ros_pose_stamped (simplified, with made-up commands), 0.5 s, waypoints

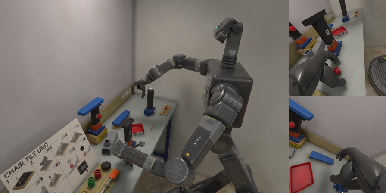R 484 -208 1030, 10 -4 -99, 93 -35 11, 60, tips 15 9 125, 24 84 125, 6 84 126, -10 40 66, -21 39 60. L 428 163 800, -20 -17 -97, -46 88 -6, 58, tips 15 -10 124, 23 -83 125, 6 -84 125, -10 -40 65, -21 -39 59. Base. Camera 179 989 1604, 19 -88 -43, -97 -22 3
right_pose: {position: {x: 0.4837, y: -0.2082, z: 1.0296}, orientation: {x: 0.821, y: 0.568, z: 0.031, w: 0.046}}
right_gripper: {position: 0.0599}
right_thumb: {thumb_x: 0.0147, thumb_y: 0.0094, thumb_z: 0.1247}
right_index: {index_x: 0.0242, index_y: 0.0844, index_z: 0.1254}
right_middle: {middle_x: 0.0063, middle_y: 0.0842, middle_z: 0.1255}
right_ring: {ring_x: -0.0097, ring_y: 0.0401, ring_z: 0.0658}
right_little: {little_x: -0.0210, little_y: 0.0388, little_z: 0.0601}
left_pose: {position: {x: 0.4281, y: 0.1628, z: 0.8000}, orientation: {x: 0.233, y: -0.964, z: 0.058, w: 0.118}}
left_gripper: {position: 0.0584}
left_thumb: {thumb_x: 0.0149, thumb_y: -0.0100, thumb_z: 0.1244}
left_index: {index_x: 0.0235, index_y: -0.0828, index_z: 0.1250}
left_middle: {middle_x: 0.0063, middle_y: -0.0839, middle_z: 0.1255}
left_ring: {ring_x: -0.0095, ring_y: -0.0399, ring_z: 0.0654}
left_little: {little_x: -0.0210, little_y: -0.0390, little_z: 0.0595}
base: {forward: 0.0000, left: 0.0000, turn_left: 0.000}

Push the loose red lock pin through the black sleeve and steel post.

right_pose: {position: {x: 0.4837, y: -0.2080, z: 1.0296}, orientation: {x: 0.822, y: 0.568, z: 0.031, w: 0.046}}
right_gripper: {position: 0.0602}
right_thumb: {thumb_x: 0.0145, thumb_y: 0.0095, thumb_z: 0.1247}
right_index: {index_x: 0.0242, index_y: 0.0846, index_z: 0.1254}
right_middle: {middle_x: 0.0063, middle_y: 0.0843, middle_z: 0.1255}
right_ring: {ring_x: -0.0098, ring_y: 0.0400, ring_z: 0.0654}
right_little: {little_x: -0.0208, little_y: 0.0387, little_z: 0.0600}
left_pose: {position: {x: 0.4317, y: 0.1641, z: 0.8692}, orientation: {x: 0.264, y: -0.964, z: 0.030, w: 0.026}}
left_gripper: {position: 0.0588}
left_thumb: {thumb_x: 0.0149, thumb_y: -0.0095, thumb_z: 0.1244}
left_index: {index_x: 0.0235, index_y: -0.0829, index_z: 0.1250}
left_middle: {middle_x: 0.0061, middle_y: -0.0844, middle_z: 0.1256}
left_ring: {ring_x: -0.0096, ring_y: -0.0400, ring_z: 0.0652}
left_little: {little_x: -0.0209, little_y: -0.0397, little_z: 0.0586}
base: {forward: 0.0000, left: 0.0001, turn_left: 0.000}
